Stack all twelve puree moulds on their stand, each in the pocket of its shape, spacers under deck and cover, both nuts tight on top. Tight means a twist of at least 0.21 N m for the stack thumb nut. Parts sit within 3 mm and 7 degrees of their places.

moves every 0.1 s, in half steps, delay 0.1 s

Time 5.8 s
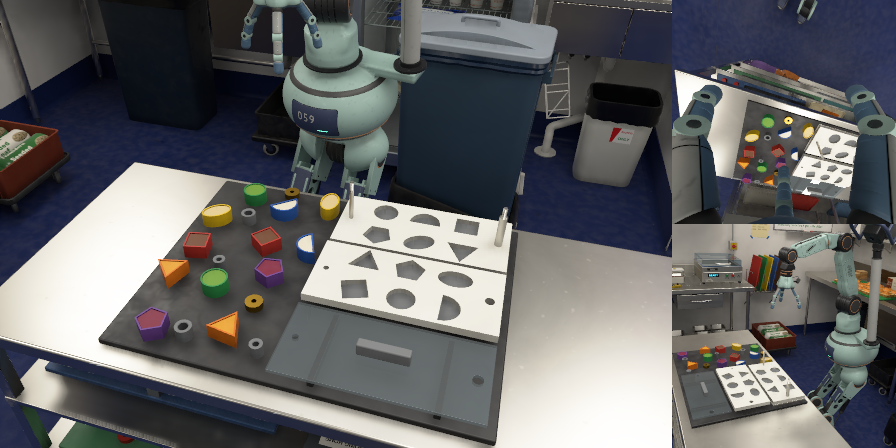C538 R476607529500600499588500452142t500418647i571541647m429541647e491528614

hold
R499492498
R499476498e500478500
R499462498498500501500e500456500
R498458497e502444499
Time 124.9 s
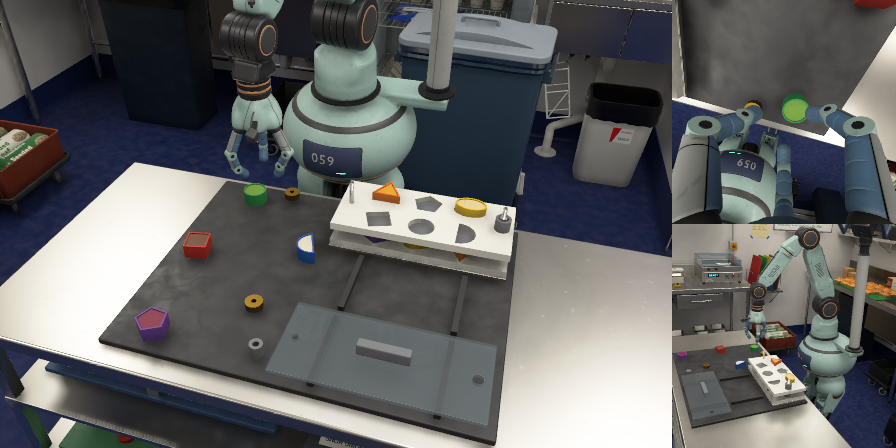C538 R464653492501600500412501548057t500464646i531518647m468518646e491524540

R491530502
R497516500
hold
R500502500
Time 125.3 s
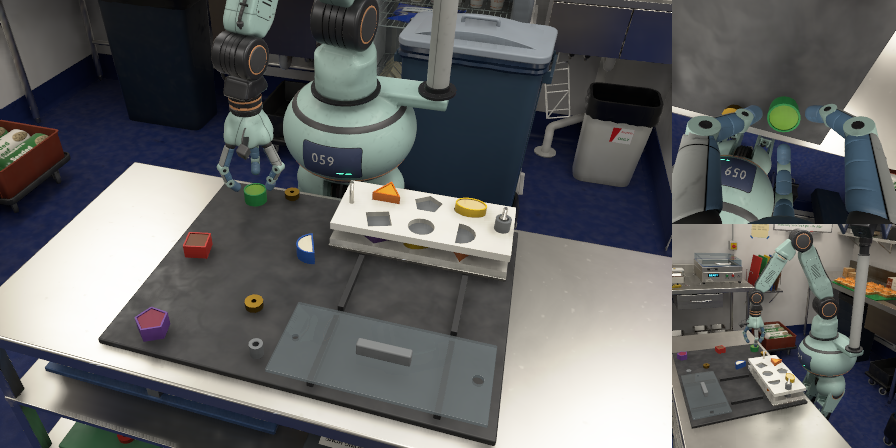C538 R462659493500600500412500548057t500464646i531518647m468518646e489526536

hold
hold
R501516502500498500500
R501530502500496500500
R500526500
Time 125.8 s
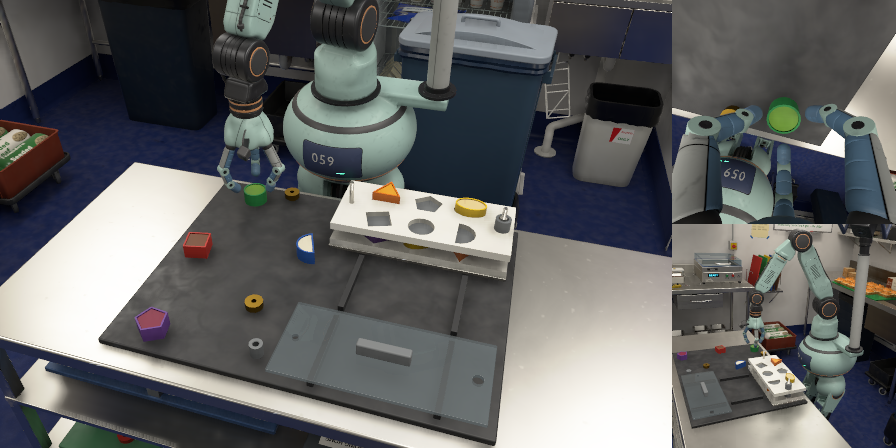C538 R463661493500600500412500547057t500464646i531518647m468518646e488527534

R500516500
R501508502
hold
hold
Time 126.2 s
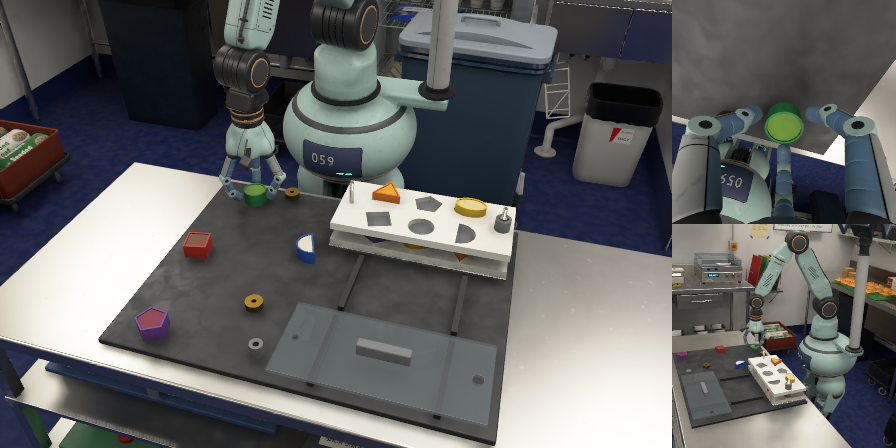C538 R463664493500600500411500546057t500464646i531518647m468518646e487528533

hold
Rt500504500i496497500m504498500
hold
Rt500504500
Rt500504500i496498500m504498500
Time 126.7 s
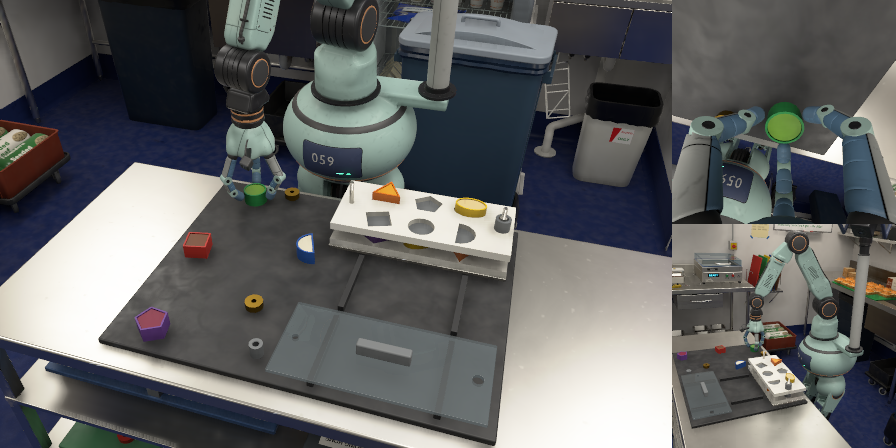C538 R463664493500600500411500546049t500467646i528516646m472516646e487528533

Rt500504500i496498500m504498500
Rt500504500i496498500m504498500
Rt500504500i496498500m504498500
Rt500501500i498499499m502499500
Rt500505498i492496497m507496497
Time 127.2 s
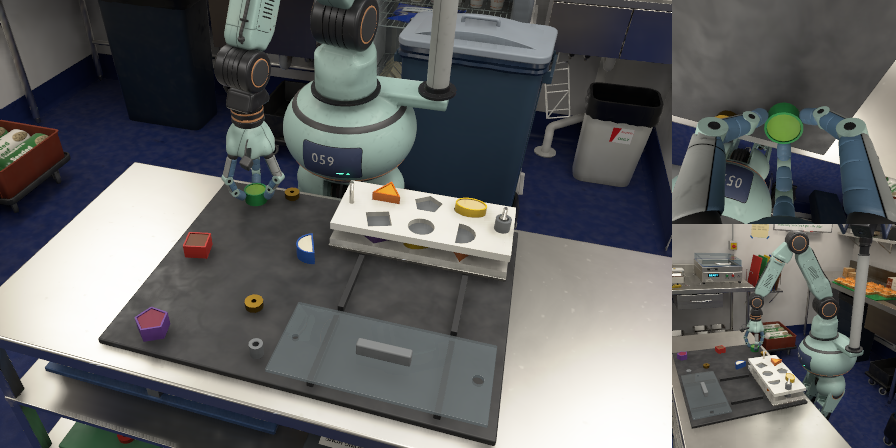C538 R463664493500600500411500546042t500471647i525514647m475515647e487528533

Rt500509497i487493495m512493495
R502488499t500511496i486492494m514492494
R503468498
R514446492m513493495
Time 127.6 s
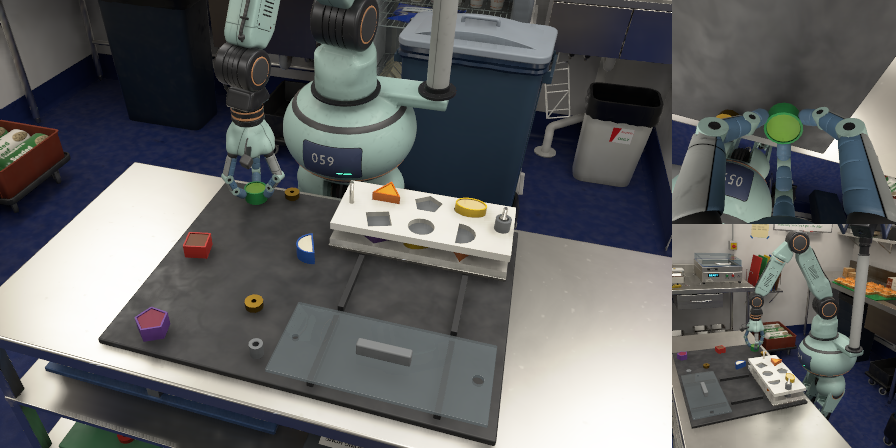C538 R463661493500600500411500546040t500472646i524514646m476514646e488527535

R531426484
R555420470
R578428457500498500500
R597440448
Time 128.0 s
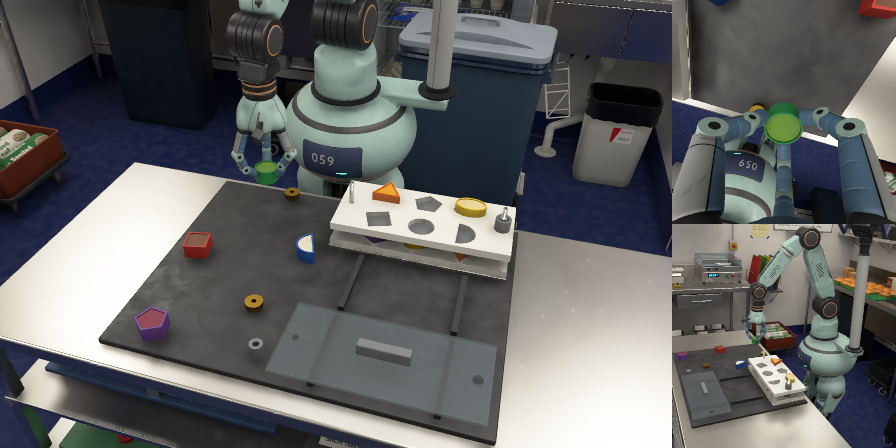C538 R474645487500600500411500546040t500472646i524514646m476514646e497521544

R606456444
R610468440
R612474439
R614478438500498497500
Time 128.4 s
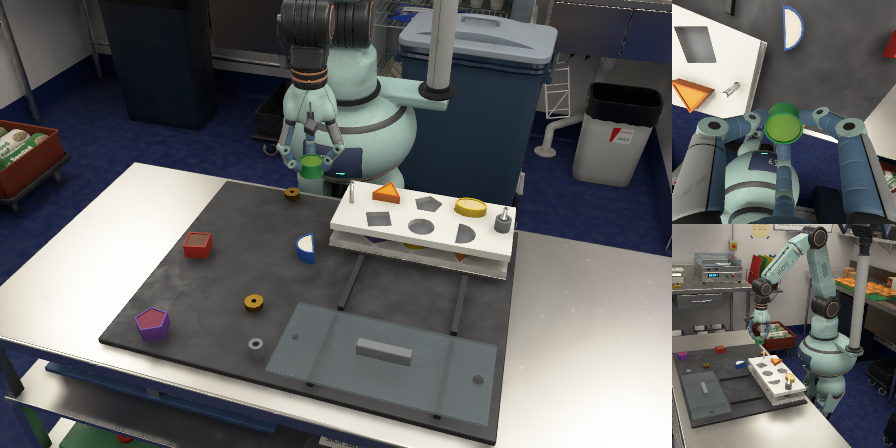C538 R501636473499600500411499545040t500472646i523514646m476514646e504521543

R612480439
R612484439i489491495m512491495
R616494438
R609514441
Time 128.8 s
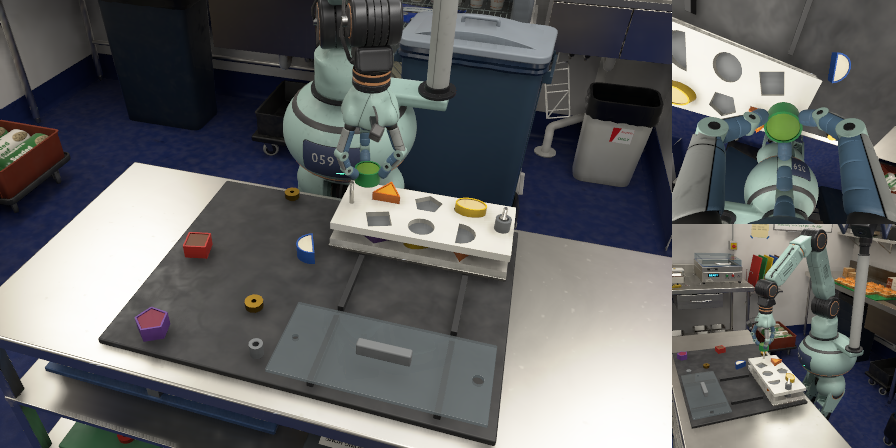C538 R523633461500600500411500545040t500472646i523514646m477515646e512525534

R598536447
R574554458499498498500
R546564475
R521556489
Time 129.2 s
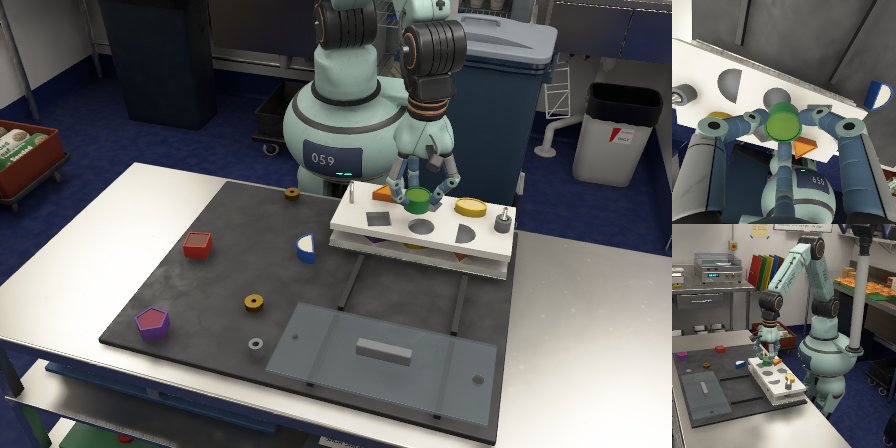C538 R539643452500600500410500544040t500471646i523514646m477514646e520532522

R506538495
R500520500m510491495
hold
R500502500
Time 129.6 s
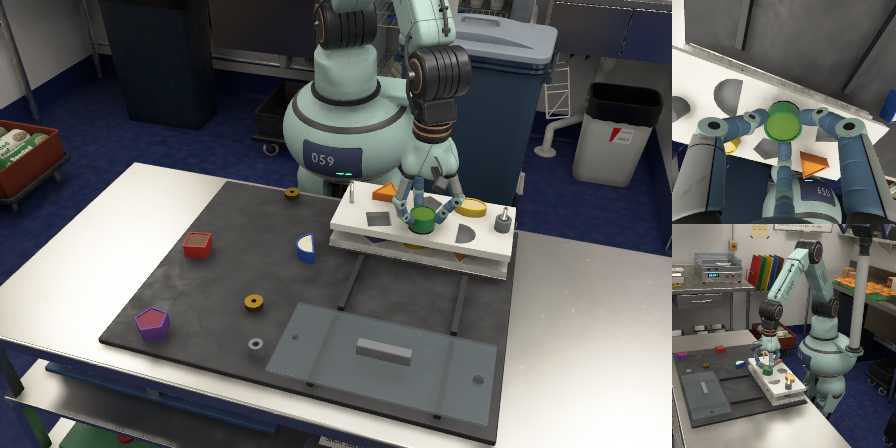C538 R540649452501600500410501544040t500471646i523514646m477514646e520534519

hold
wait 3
R500502500500502500500
hold
R500504500
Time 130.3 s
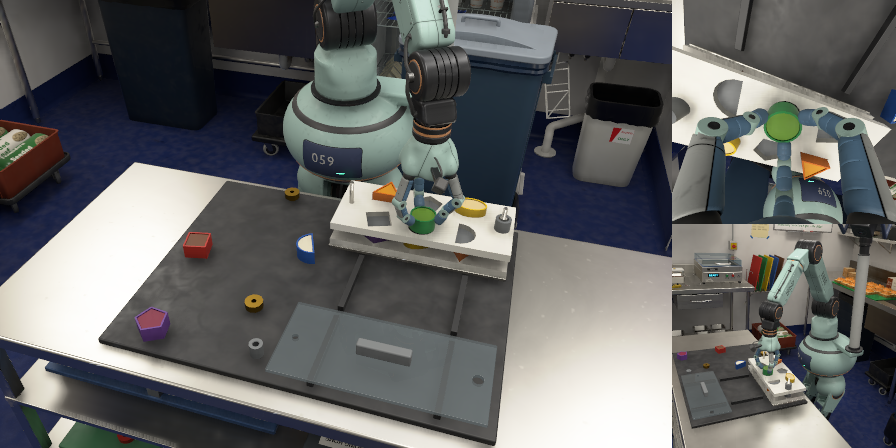C538 R540649452501600500411501545040t500471646i523514646m477514646e520535519

R500508500
R500510500i490491495m510490495
R500512500
R500512500
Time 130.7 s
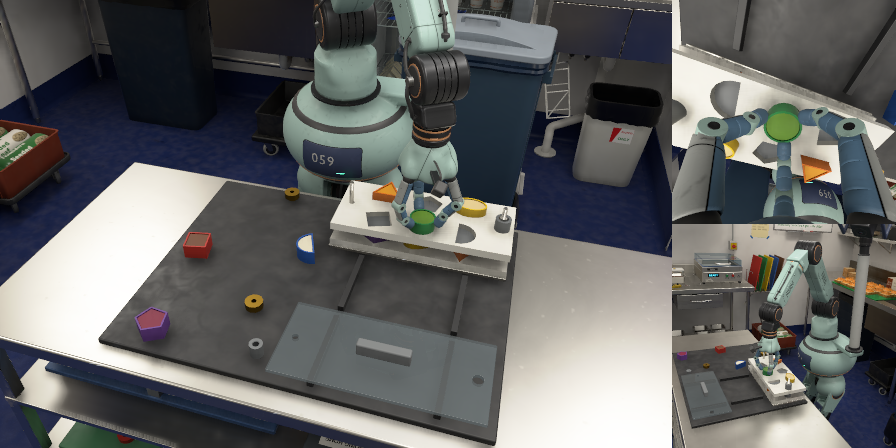C538 R540652452501600500411500545040t500471646i523513646m476514646e521535518

hold
R500502500
hold
hold
R502500499500498500500t500508497i493493497m508493497
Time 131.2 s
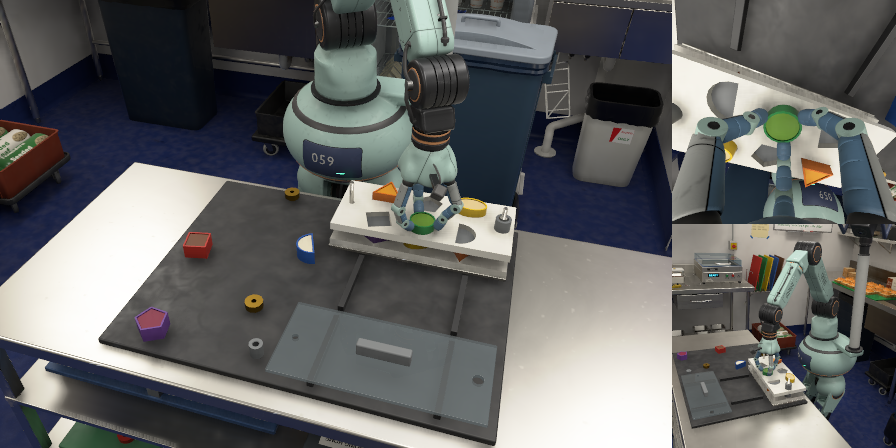C538 R540652452501600500411501545040t500471646i523513646m476513646e521536518

R502500499500496500500t500503499i497498499m503497499
R500500500500494500500t500499500i501501500m499500500
R500496500t500497500i503501500m497502500
R500486500500496500500t500495500i504502500m496502500
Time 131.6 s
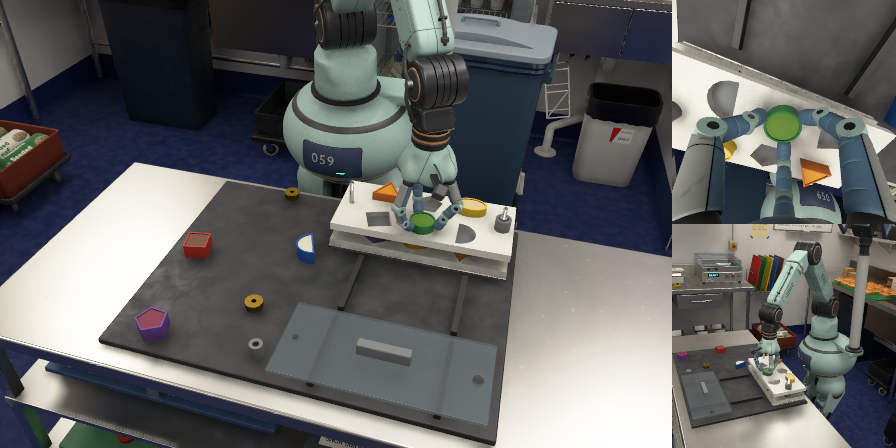C538 R540652452501600500409501542044t500469646i525514646m475514646e521535518

R498474497t500495500i506503500m494503500
R483470485498494501500t500497500m496502500
R463474468498488501500
R438486446497472500500m499501500
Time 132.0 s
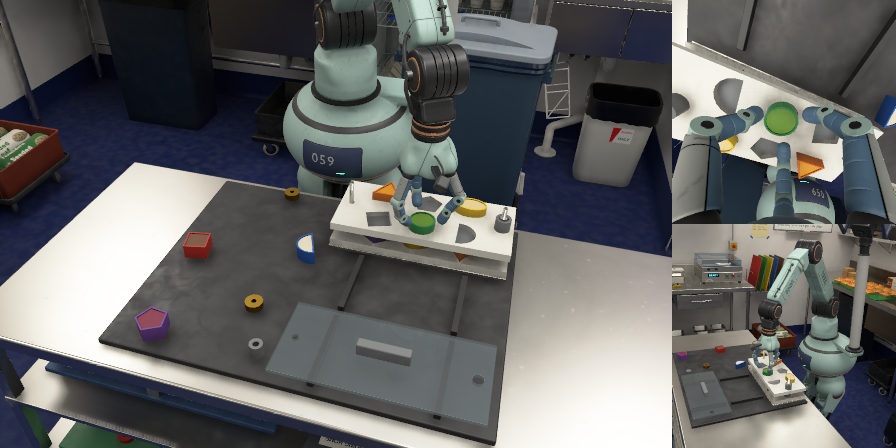C538 R537646450500600499408501538054t500465646i530517646m470517646e519534519

R420500433497458500500
R410510423497452502500
R407514418495448504500
R405518419495446504500
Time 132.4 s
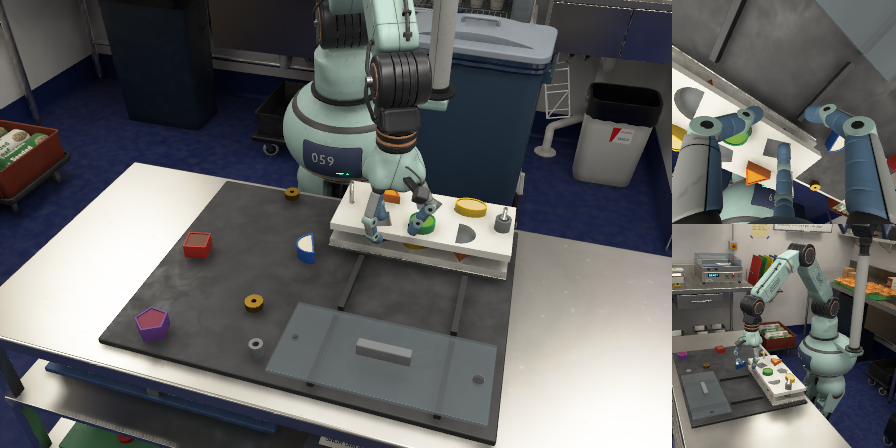C538 R520647434500600497400500508055t500465646i530517646m469518646e512542510

R404522418495444504500
R404522418495446504500
R404522418494446505500
R404522418494444505500
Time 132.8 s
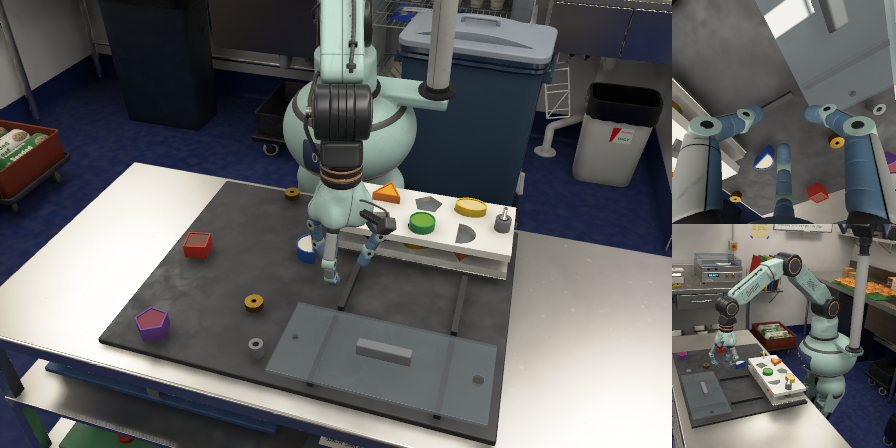C538 R499651417500600494405498467055t500465646i531517646m469518646e502555498

R408524420495446506500
R415524426495454506500
R430524438496462505500
R449520453497476502500
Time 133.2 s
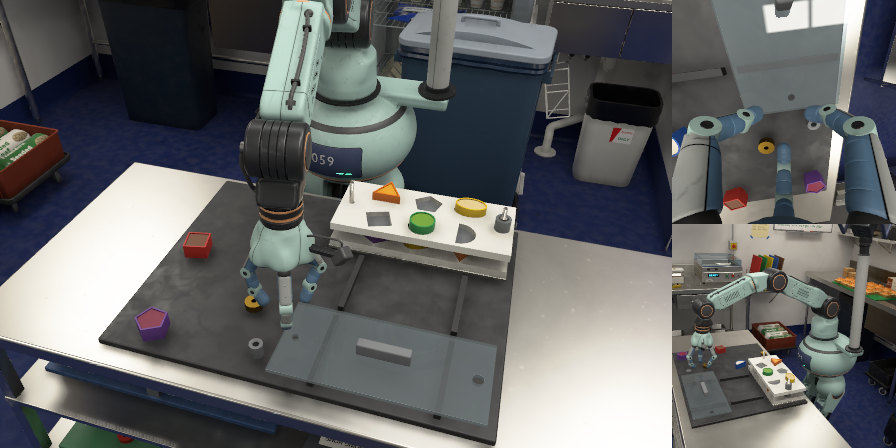C538 R479656400499600491424493436055t500465646i531517646m469518646e494577488

R466518468497488502500
R482512483
R491508492498498501500
hold
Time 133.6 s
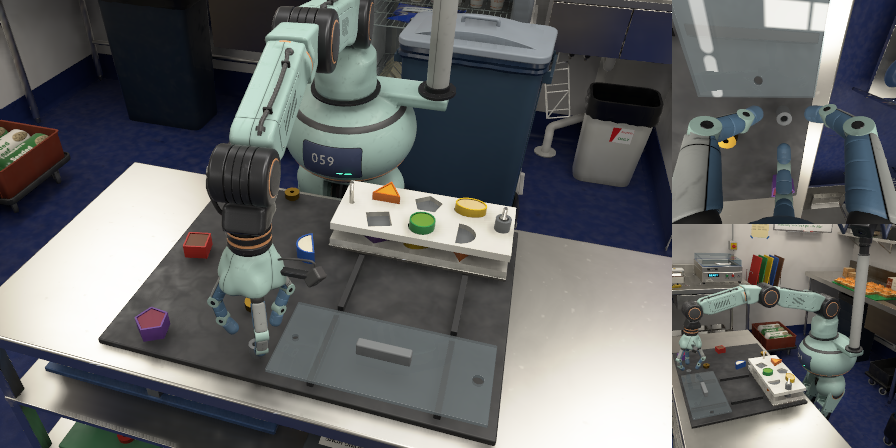C538 R473659394498599490430491429055t500465646i531517646m469518646e491588485

hold
R500500500500500500500
hold
hold
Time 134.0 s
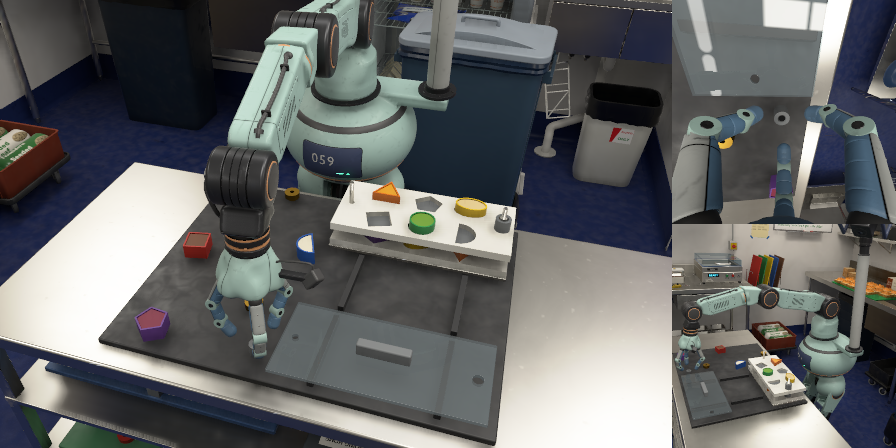C538 R472659394498599490430491429055t500465646i531517646m469518646e491588485

R500516500t500505500i496498500m505497500
R500530500t500501500i499500500m501499500
R501530502t500505499i494497499m506497499
R500520500t500504500i497498500m504498500
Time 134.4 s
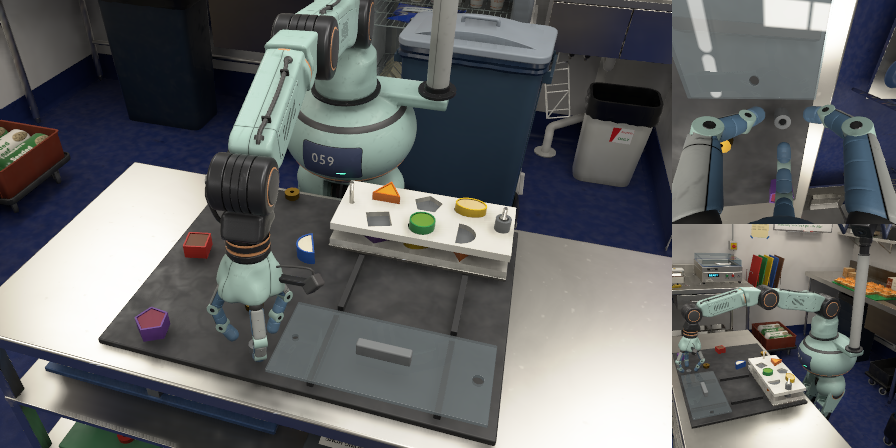C538 R472664394498599490430491429049t500467646i528516646m472516646e491590485

hold
R500502500t500503501i497498501m503498501
Rt500504501m503498501
Rt500504500i496498500m503498500
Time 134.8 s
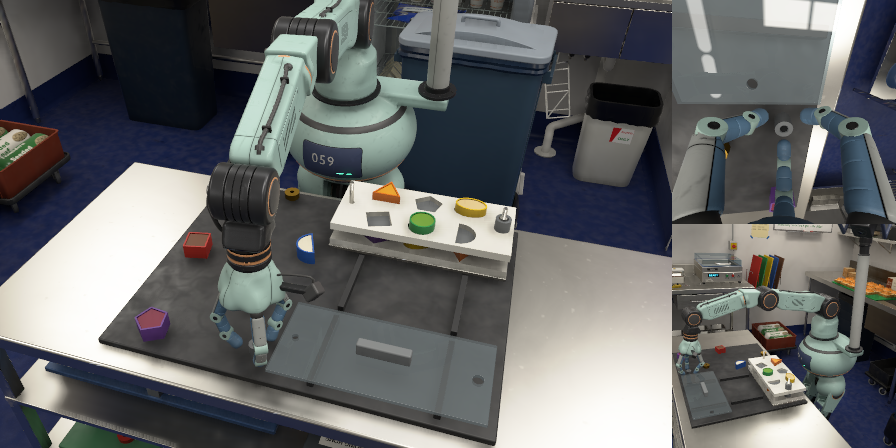C538 R472665394498599490430491429041t500472647i525514646m476514647e491590485

Rm503498499
Rt500505500i496498500m505497500
Rt500505500i496498500
Rt500505500i496498500m504498500
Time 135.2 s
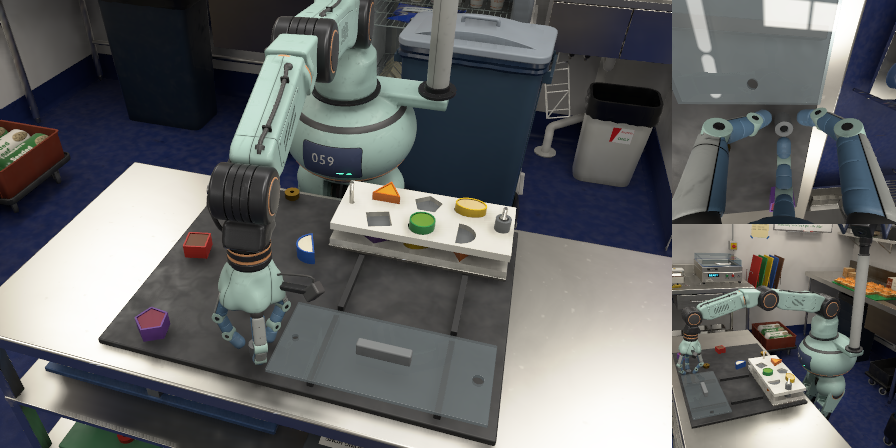C538 R473665394498599490430491429030t500478647i520512646m481511647e491590485

Rt500505500i496498500m505497500
Rt500505500i496498500m505497500
Rt500505500i496498500
Rt500505500i496497500m505497500
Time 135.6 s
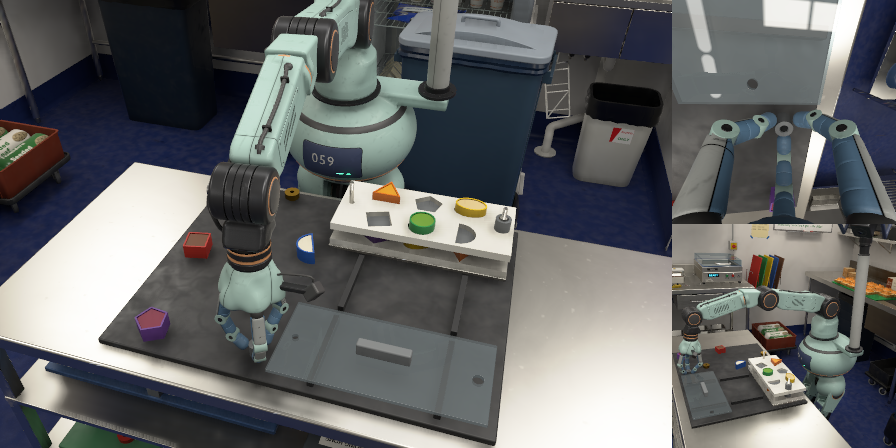C538 R473665394498599490430491429019t500483647i516510647m485509647e491590485

Rt500500499i496497500m501500500
Rt500503498i497498498m505497497
Rt500507496i492495495m510494494
Rt500511495i489494493m513492492
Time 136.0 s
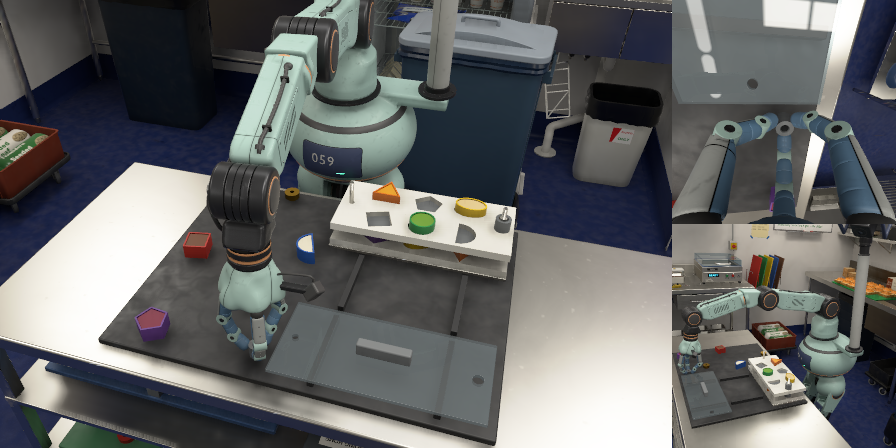C538 R473665394498599490430491429017t500484646i515508646m487508647e491590485

Rt500509497i491496496m510494495
R501498502m509494495
R506484511
R511468524
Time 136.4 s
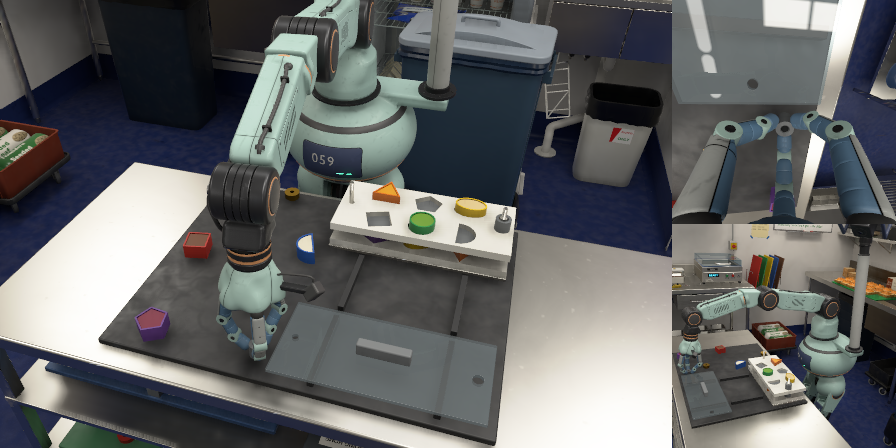C538 R473664395498599490430491429016t500485647i515509646m487508646e491587486

R524458547
R534456570t500508496i491495495m510493495
R545454591t500509496i490494495
R551458602t500510495i489493494m512492493
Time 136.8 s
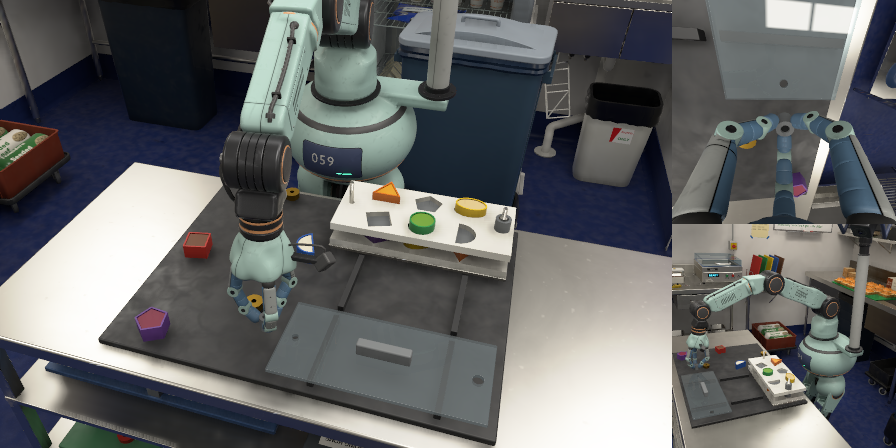C538 R478656406498599489430491429016t500485647i514509646m487508647e495561496

R553460608t500511494i488493493m513491492
R553462611
R554464612
R554466610
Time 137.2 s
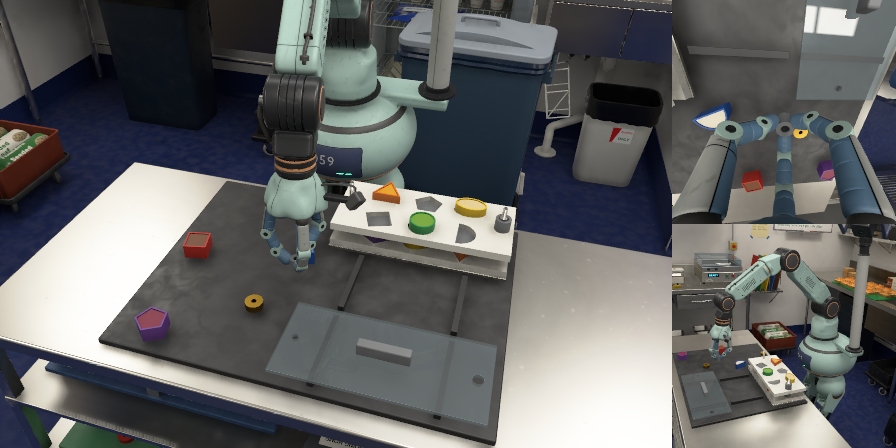C538 R490647429498599488430490429015t500485646i514508646m487508646e501539513

R554466610
R553466608
R549468603
R546470596
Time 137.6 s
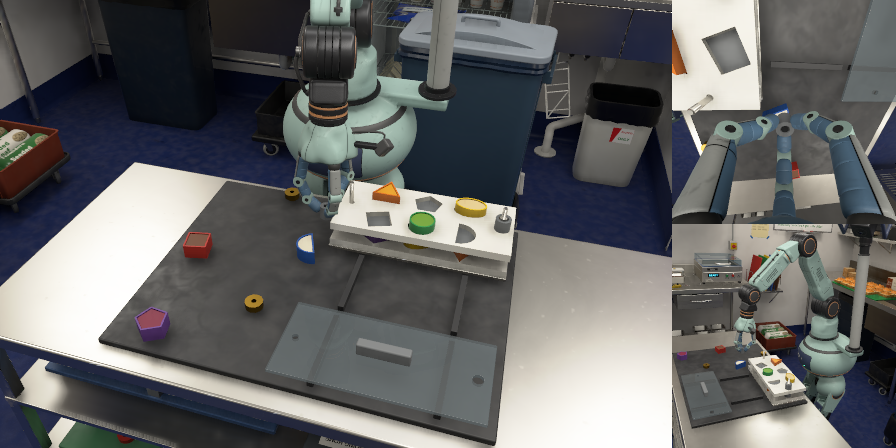C538 R502639453498599488430490429015t500485646i514508646m487508646e506525533

R537476578
R530482558
R521488537
R511492521
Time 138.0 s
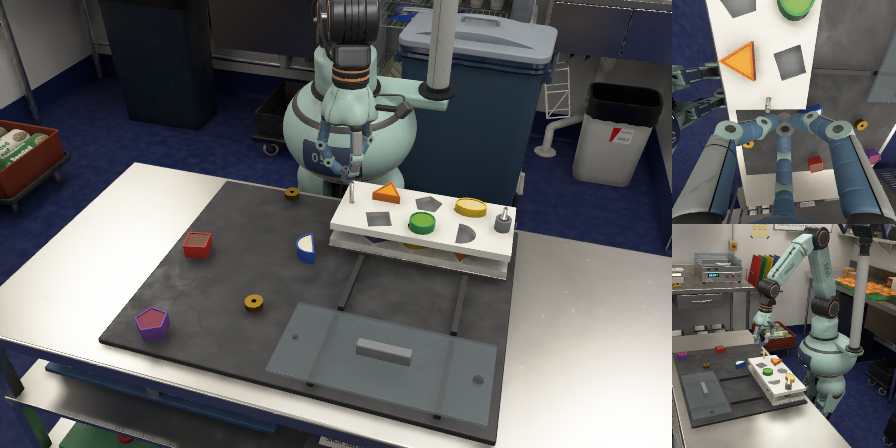C538 R509635469498599489430491429015t500486646i514509646m486507646e508520546

R505498509
hold
hold
hold
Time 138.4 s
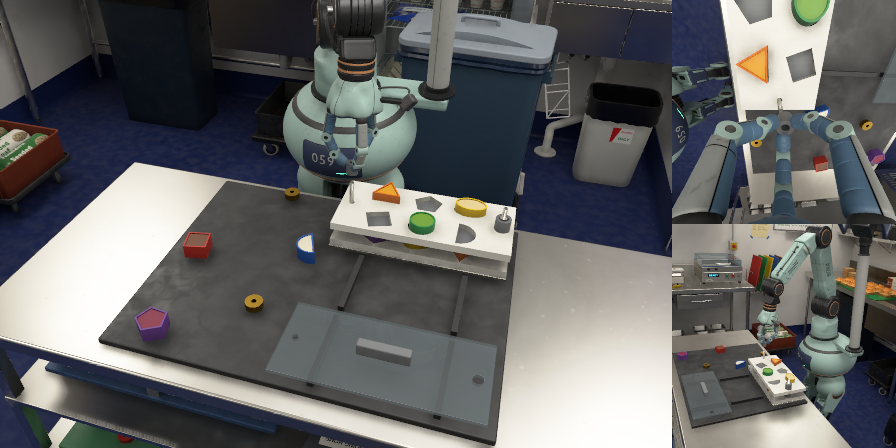C538 R510634470498599490430491429015t500486646i514509646m486507646e508519546

Rt500510495m515493492
hold
hold
R501508502510500500500
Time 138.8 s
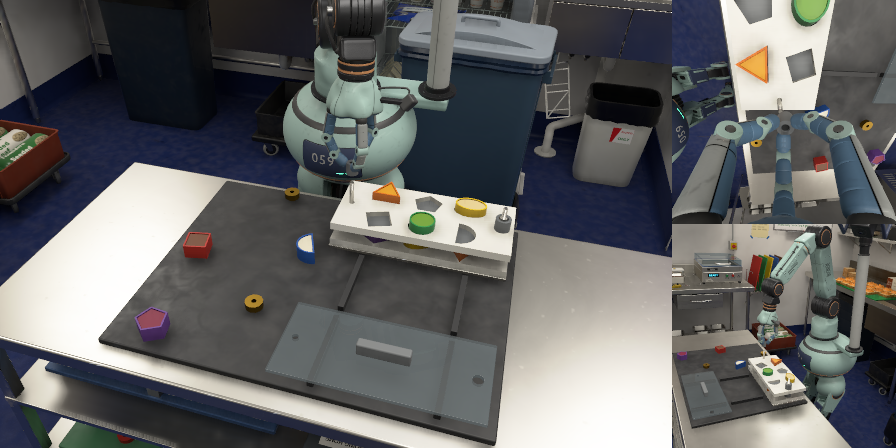C538 R510634470498599490430491429015t500486646i515509646m487507646e508519546

R501518502517500499500
R502522499514500499500
R500522500
R500516500
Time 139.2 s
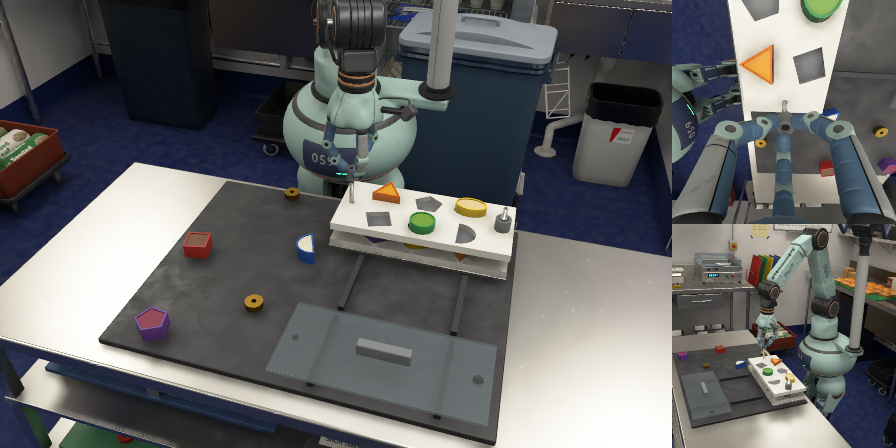C538 R510638471499600499430498428015t500486646i515509646m487507646e508522540

R501510502
R500508500
R500514500
R500520500i487492493m515494492
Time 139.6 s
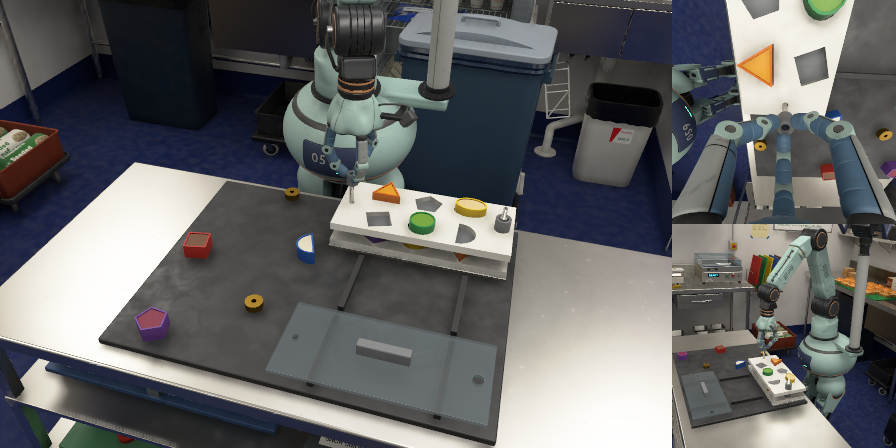C538 R510641471499600499430498428015t500486646i515509646m487507646e508522538

R500526500
R500534500
R500536500t500506497i491495496m511496495
R500530500
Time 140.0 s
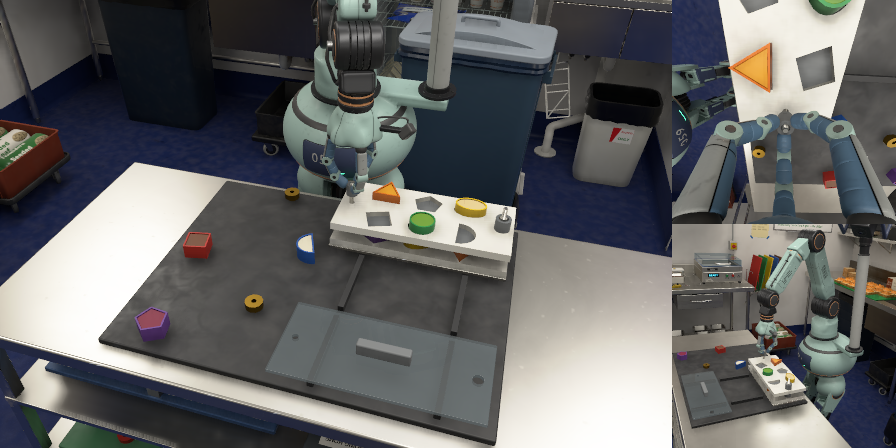C538 R510648471499600499430498428015t500486646i515509646m487508646e508525534

R500520500
R500510500
hold
Rt500507497i489494495
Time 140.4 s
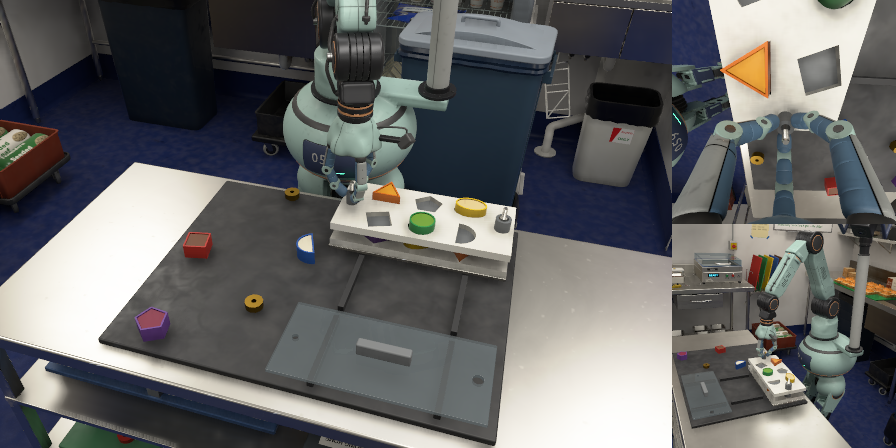C538 R510650471499600499430498428016t500486646i515509646m487508646e508525532

Rt500508497i488494494m513494494
Rt500506497i490495495m510495495
R500502500500502500500t500502499i497498499m504498499
R500500500500504500500t500499500i501501500m499501500
R500500500500504500500t500497500i503502500m497502500
R500496500500504500500t500495500i504503500m496503500
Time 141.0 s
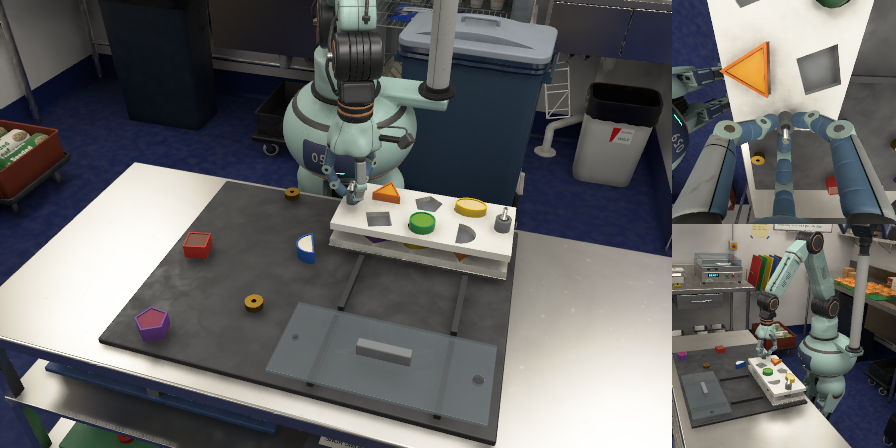C538 R510650471499600499429498430019t500484646i517510646m485509647e508525532

R500486500500504500500t500482500i515509500m484509499
R500472500500504500500t500479500i516509500m482510500
R490456497
R474446492500502500500t500492500
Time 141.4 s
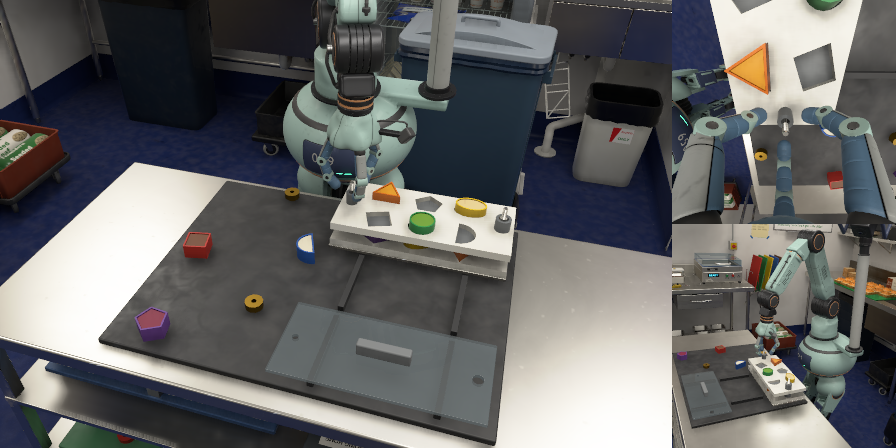C538 R510644471499600499427498432056t500464646i531518646m469518647e508523536

R442452484500508500500i502501500
R414468478502512499500
R399490474502512499500
R395506475500514500500
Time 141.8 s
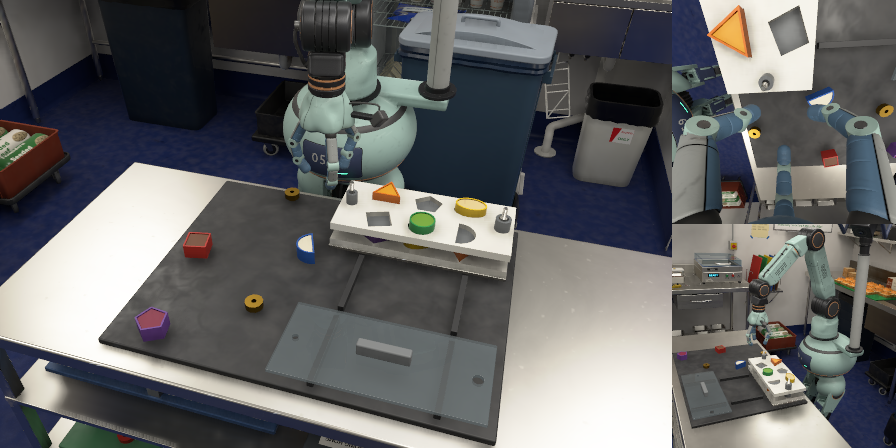C538 R493637466500600499422499437061t500462646i533519646m467519647e503523537

R396518474500514500500
R396524474501514502500
R396526474501514502500
R396528474500514500500
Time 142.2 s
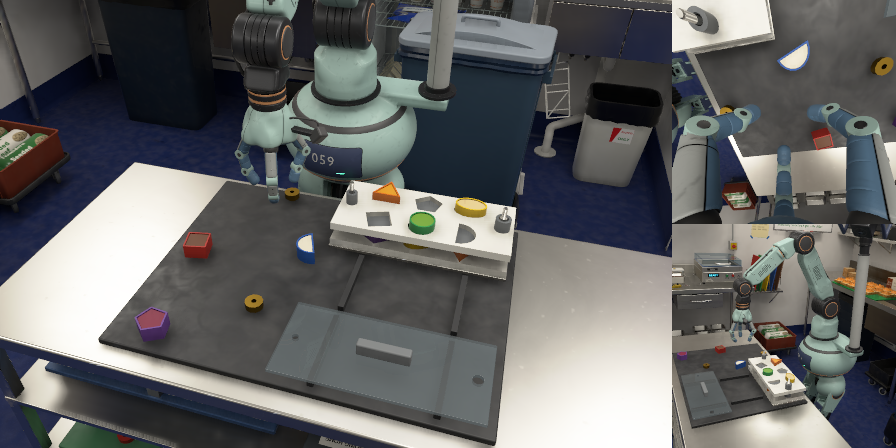C538 R467642460500600500415500447061t500462646i533519646m467519647e493529528

R399532474498512501500
R402538474500512503500
R409546477501512502500
R420550481500510500500
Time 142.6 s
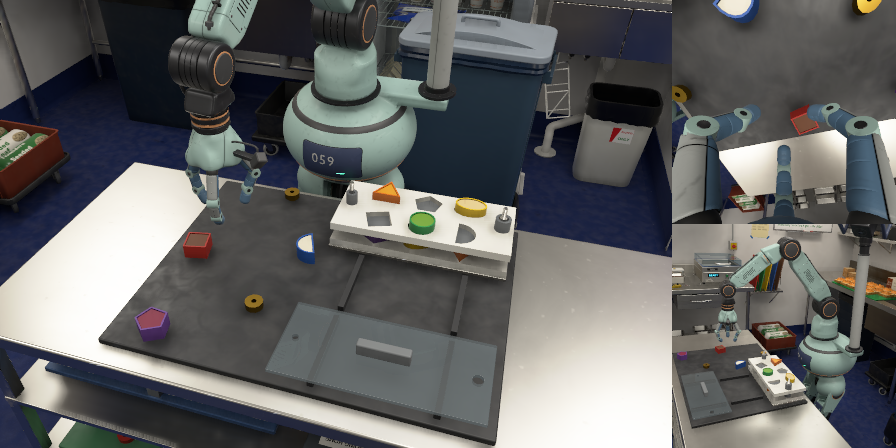C538 R449650456501600501411501454061t500462646i533519646m467519647e482539519

R446546486498506501500
R471538492
R489526496
R496516498
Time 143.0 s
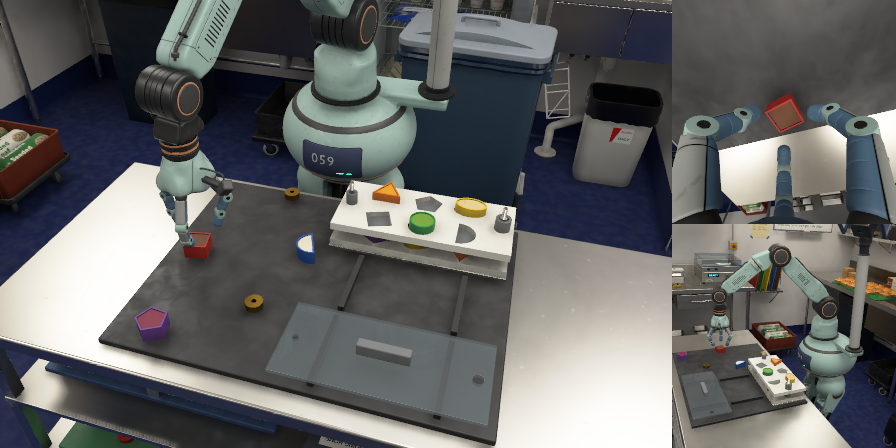C538 R441658454500600500410500457061t500462646i533519646m467519647e476545515

hold
R501502502500502500500
hold
R500500500
